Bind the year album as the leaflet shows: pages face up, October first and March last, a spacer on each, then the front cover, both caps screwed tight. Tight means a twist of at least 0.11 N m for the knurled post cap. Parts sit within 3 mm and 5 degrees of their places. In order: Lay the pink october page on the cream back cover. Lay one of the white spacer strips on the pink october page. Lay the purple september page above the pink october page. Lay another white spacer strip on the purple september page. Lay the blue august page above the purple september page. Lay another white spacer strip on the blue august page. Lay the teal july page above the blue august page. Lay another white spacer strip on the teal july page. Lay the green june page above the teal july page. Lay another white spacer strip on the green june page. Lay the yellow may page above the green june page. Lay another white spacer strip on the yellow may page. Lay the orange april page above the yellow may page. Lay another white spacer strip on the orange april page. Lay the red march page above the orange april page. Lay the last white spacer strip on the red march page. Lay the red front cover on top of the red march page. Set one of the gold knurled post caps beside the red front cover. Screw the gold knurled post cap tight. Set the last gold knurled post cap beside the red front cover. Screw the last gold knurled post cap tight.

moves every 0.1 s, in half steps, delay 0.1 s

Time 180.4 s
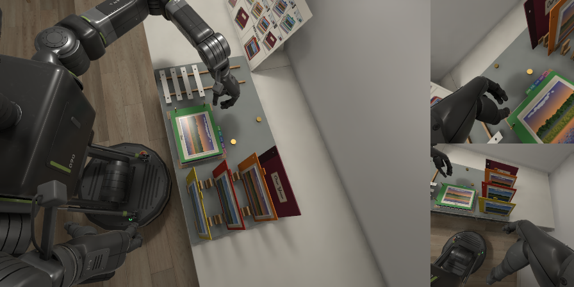C571 R454623245459588526589544491096t515488623i523606624m506606625r490540566l478539560e428603167 L518674348472596491404473507013t515467625i523439625m507439625r490460566l478461560e461630418

L491484518501532478500
L489484520501534478500
L489486520501534480500
L489488520501534480500
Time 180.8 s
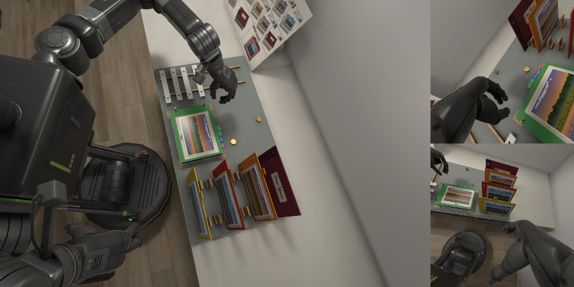C571 R454623245459588526589544491096t515488623i523606624m506606625r490540566l478539560e428603167 L517671352486599497405487529013t515467625i523439625m507439625r490460566l478461560e453630423

L489488518501534480500
L487488519501534482500
L485490517501536486500
L483492517500538490500
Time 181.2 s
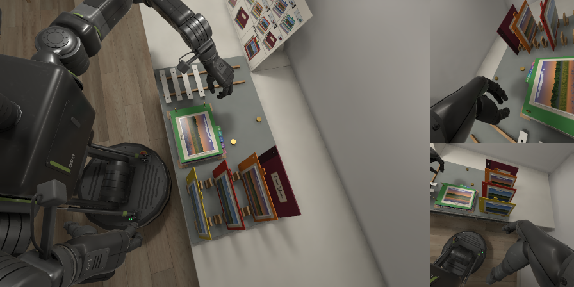C571 R454623245460588526589544491096t515488623i523606624m506606625r490540566l478539560e428603167 L515669356498600500415498552013t515467625i523439625m507439625r490460566l478461560e444629427

L479496515500538496500
L478498513500538498500
L478498511500540500500
L476498511500542500500
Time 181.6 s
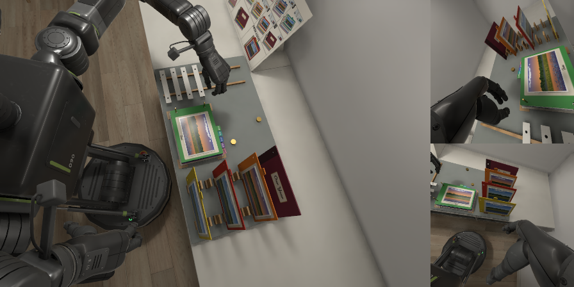C571 R454623245460588526589544491096t515488623i523606624m506606625r490540566l478539560e428603167 L511669359500600500432500573013t515467625i523439625m507439625r490460566l478461560e439629430

L476498511500540500500
L476500513500540500500
L476498511500540502500
L476498513500540502500
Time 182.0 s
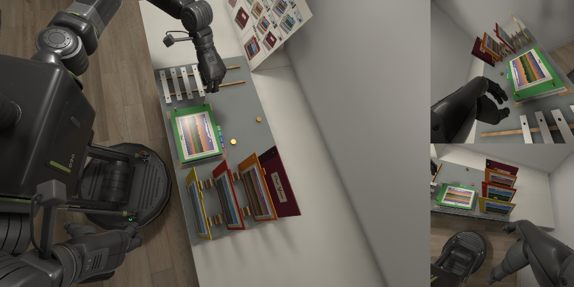C571 R454623245460588526589544491096t515488623i523606624m506606625r490540566l478539560e428603167 L506669361500600500456500590013t515467625i523439625m507439625r490460566l478461560e437629430

L476498511500540500500
L476500513500540500500
L476500511500540500500e506494498
L476498511500542502500
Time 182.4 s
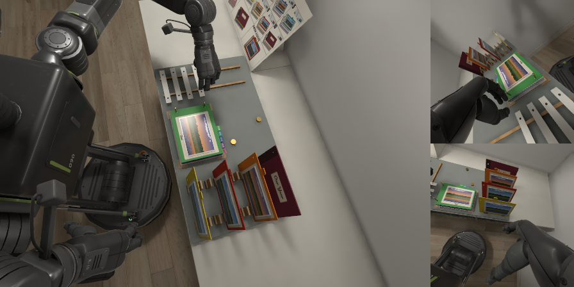C571 R454623245460588526589544491096t515488623i523606624m506606625r490540566l478539560e428603167 L501669364500600500483500598013t515467625i523439625m507439625r490460566l478461560e437629430

L476498511500540500500
L476500511500540500500
L476500511500540500500
L478498511500540502500
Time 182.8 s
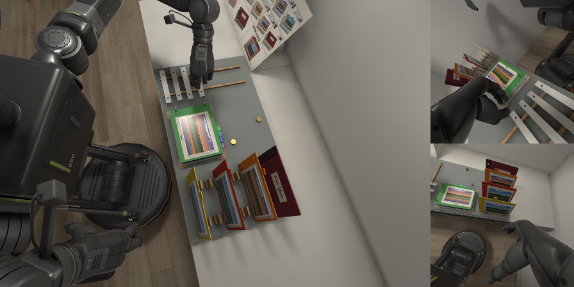C571 R454623245460588526589544491096t515488623i523606624m506606625r490540566l478539560e428603167 L496669366501600499511500599013t515467625i523439625m507439625r490460566l478461560e438629430

L476498511502540502500
L476498511502540500500
L476500511500540500500
L476500509500538500500
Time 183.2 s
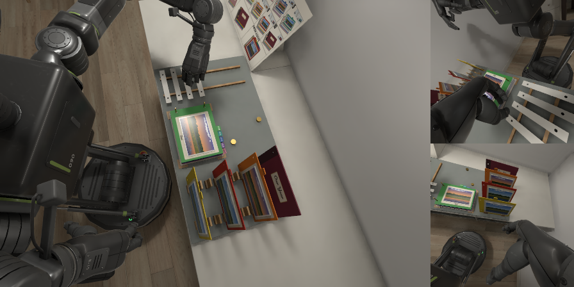C571 R454623245460588526589544491096t515488623i523606624m506606625r490540566l478539560e428603167 L492669369500600500539500592013t515467625i523439625m507439625r490460566l478461560e440629429

L484500505500524500500
hold
hold
hold
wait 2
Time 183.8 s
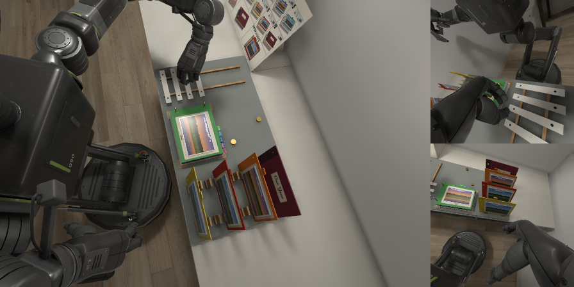C571 R454623245460588526589544491096t515488623i523606624m506606625r490540566l478539560e428603167 L490669369500600500549500587013t515467625i523439625m507439625r490460566l478461560e441630429

hold
L500500498
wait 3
L484502501500516500500
L472506501500532500500
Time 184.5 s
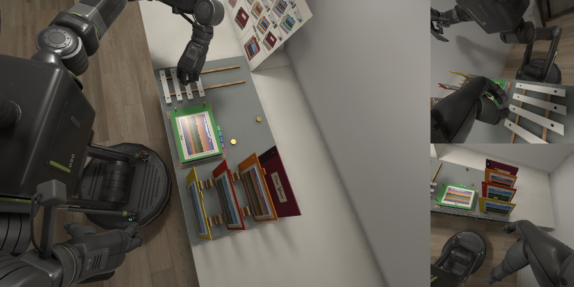C571 R454623245460588526589544491096t515488623i523606624m506606625r490540566l478539560e428603167 L489670369500600500552500586013t515467625i523439625m507439625r490460566l478461560e441630429

L464510501500540500500
L462512499502540500500
L460512498502540500500
L460512498500540502500
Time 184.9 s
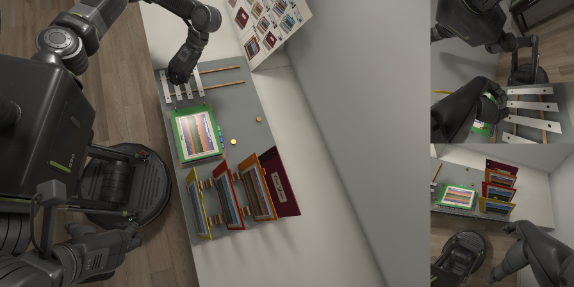C571 R454623245460588526589544491096t515488623i523606624m506606625r490540566l478539560e428603167 L481672369501600500574499568013t515467625i523439625m507439625r490460566l478461560e442631428

L460514500500542502500
L460514500500540500500e504498498
L460516498500540500500e502496500
L464518497500538500500
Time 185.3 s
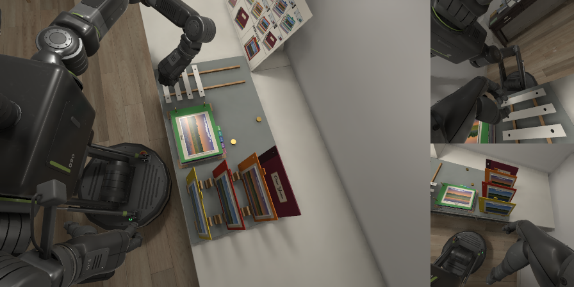C571 R454623245459588526589544491096t515488623i523606624m506606625r490540566l478539560e428603167 L473676369500600500590500544013t515467625i523439625m507439625r490460566l478461560e442631428

L468522499500532500500
L476526499500524500500
L484524499500516502500
L492522498
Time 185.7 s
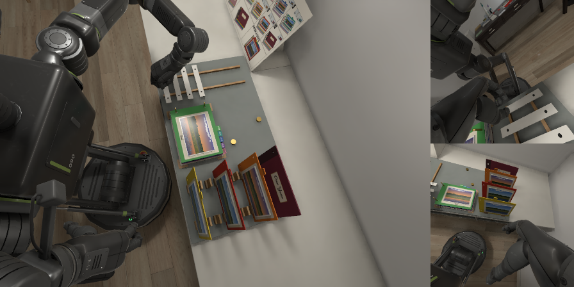C571 R454623245460588526589544491096t515488623i523606624m506606625r490540566l478539560e428603167 L468681369500600500596500527013t515467625i523439625m507439625r490460566l478461560e443632428

L496512500500502500500
hold
hold
hold
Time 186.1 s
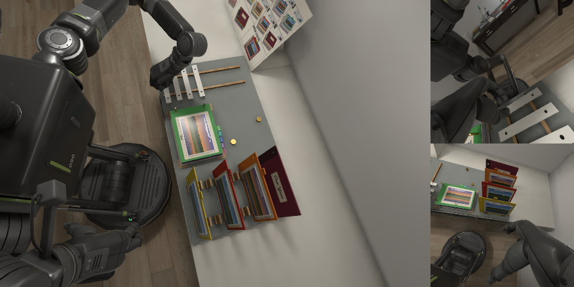C571 R454623245460588526589544491096t515488623i523606624m506606625r490540566l478539560e428603167 L468683369500600500597500526013t515467625i523439625m507439625r490460566l478461560e442632428

L500502500t500506500i500495500m500495500
L500506500i500494500m500494500
L500512500t500505500
L500518498
L500522498
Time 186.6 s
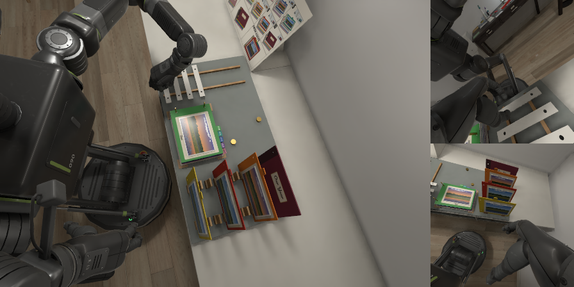C571 R454623245460588526589544491096t515488623i523606624m506606625r490540566l478539560e428603167 L468685369500600500597500526025t515473625i523433625m507433625r490460566l478461560e443633428

L500524500
L500520500
L500516500
L500512500
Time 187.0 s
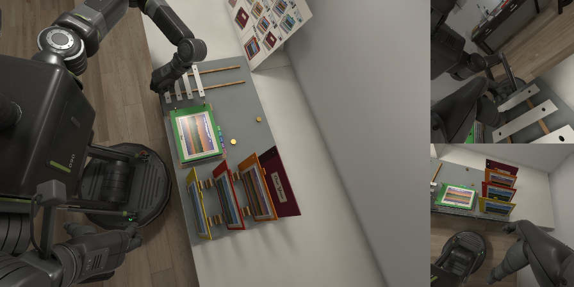C571 R454623245460588526589544491096t515488623i523606624m506606625r490540566l478539560e428603167 L468690369500600500597500526025t515473625i523433625m507433625r490460566l478461560e443634428

L498508500
hold
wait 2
Lt500494500i500504500m500505500
hold
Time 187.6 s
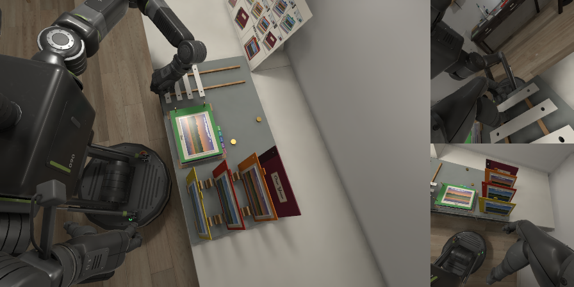C571 R454623245460588526589544491096t515488623i523606624m506606625r490540566l478539560e428603167 L468691369500600500597500526025t515473625i523433625m507433625r490460566l478461560e443635428

Lt500494500i500504500m500505500
Lt500500499i500504500m499500500
Lt500497499i500501500m500501499
Lt501492497i500502499m500503498r500500498l500500498
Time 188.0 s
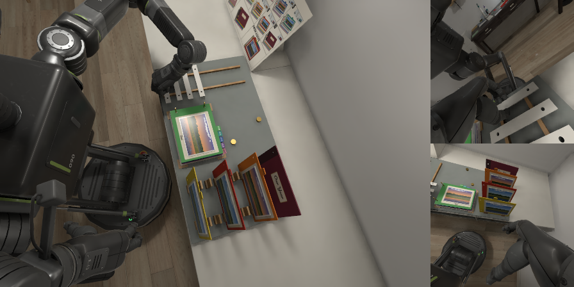C571 R454623245460588526589544491096t515488623i523606624m506606625r490540566l478539560e428603167 L468691369500600500597500526018t515470625i524437626m506437626r490460566l478461560e443635428

Lt501489498m500504499r500500497l501500497
Lt501491498i499503499r500500497
Lr500500497l501499497
Lt500493498i499504499m500505498r500500497
